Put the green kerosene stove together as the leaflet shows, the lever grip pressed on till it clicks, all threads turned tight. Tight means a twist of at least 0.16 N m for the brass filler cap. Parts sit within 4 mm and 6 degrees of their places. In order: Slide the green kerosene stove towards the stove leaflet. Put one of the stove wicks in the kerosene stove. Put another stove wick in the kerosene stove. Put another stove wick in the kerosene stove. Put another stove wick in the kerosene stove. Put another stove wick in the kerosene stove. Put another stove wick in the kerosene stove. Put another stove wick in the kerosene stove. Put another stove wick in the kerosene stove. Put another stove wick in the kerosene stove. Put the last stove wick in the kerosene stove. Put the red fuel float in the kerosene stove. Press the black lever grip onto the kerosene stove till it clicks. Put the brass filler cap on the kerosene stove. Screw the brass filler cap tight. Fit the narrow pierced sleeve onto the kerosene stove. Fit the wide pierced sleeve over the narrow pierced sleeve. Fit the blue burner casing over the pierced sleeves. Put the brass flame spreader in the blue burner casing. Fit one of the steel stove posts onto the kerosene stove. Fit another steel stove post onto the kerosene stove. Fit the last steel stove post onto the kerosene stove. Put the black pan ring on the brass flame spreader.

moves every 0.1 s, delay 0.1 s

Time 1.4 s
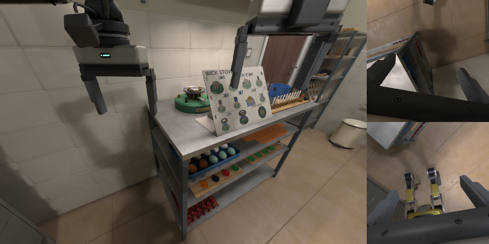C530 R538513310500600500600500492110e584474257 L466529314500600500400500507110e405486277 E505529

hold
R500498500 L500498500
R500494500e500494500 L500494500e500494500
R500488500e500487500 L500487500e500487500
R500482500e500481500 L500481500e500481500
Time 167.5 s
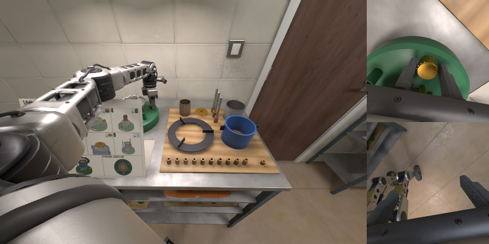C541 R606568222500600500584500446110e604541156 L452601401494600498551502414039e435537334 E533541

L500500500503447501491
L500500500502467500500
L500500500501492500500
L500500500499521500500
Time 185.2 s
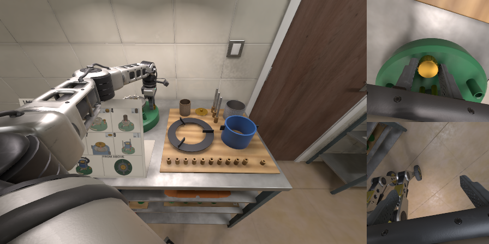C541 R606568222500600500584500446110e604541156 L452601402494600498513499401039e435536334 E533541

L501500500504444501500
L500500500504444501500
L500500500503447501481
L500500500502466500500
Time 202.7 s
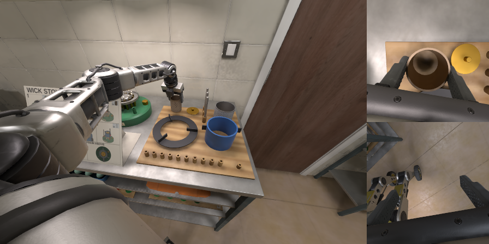C541 R606568222500600500584500446110e604541156 L486595413512594532594500465067e440536335 E533541

L471462499500494499500
L467468499500489500500e478483493
L464474499500485500500
L461477499500482500500
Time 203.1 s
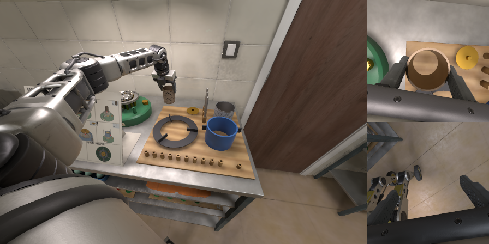C541 R606568222500600500584500446110e604541156 L475579412510594534596500472067e431529333 E533541

L456479499500481500500
L452480498499481500500
L450481498499481500500
L448482498500482500500
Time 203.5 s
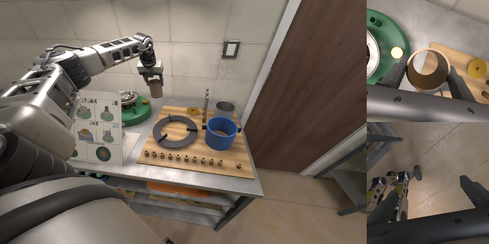C541 R606568222500600500584500446110e604541156 L457570412501594535600500499067e422525329 E533541

L449484498500482500500
L452486498500481500500
L456488498500481501500
L459491498500482501500
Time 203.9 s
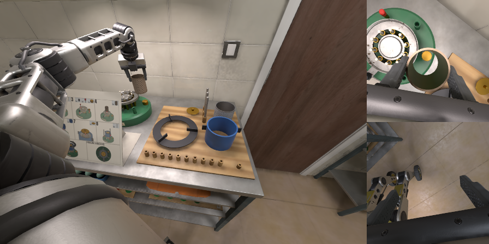C541 R606568222500600500584500446110e604541156 L435563411492594533596499526067e415524326 E533541

L461495498500484500500
L462500498500488500500
L470508499500494500500
L480514499
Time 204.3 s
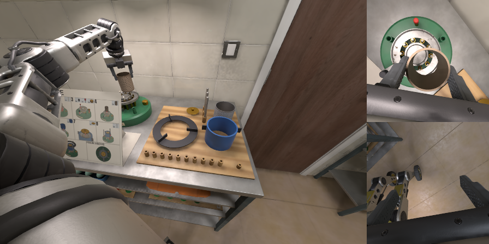C541 R606568222500600500584500446110e604541156 L418561410484594530588500548067e412523324 E533541

L490512499
L497504500
L500500500
hold
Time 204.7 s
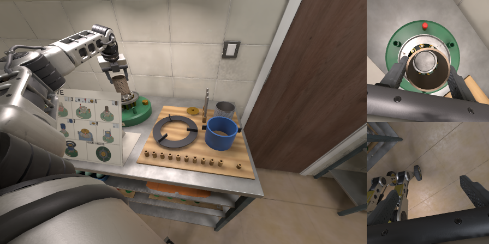C541 R606568222500600500584500446110e604541156 L412565410483594530587500549067e410525323 E533541

L500502500
L500510500
L501518500
L500517500500499501500
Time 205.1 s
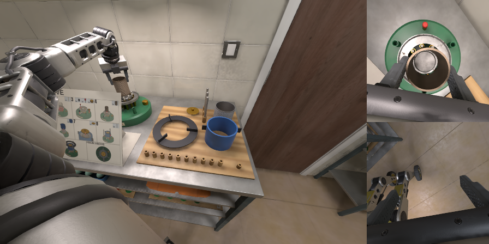C541 R606568222500600500584500446110e604541156 L412568410483594530587500549067e410525323 E533541

L500511500
L501507500500500500500
L501506500
hold
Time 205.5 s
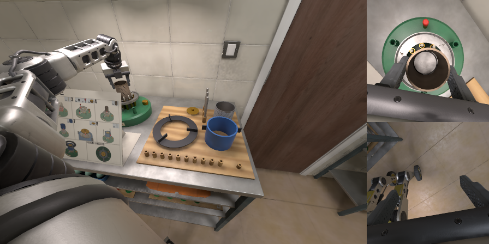C541 R606568222500600500584500446110e604541156 L413572410483594530587500550067e410527323 E533541

hold
hold
L500500500500500500515
hold
hold
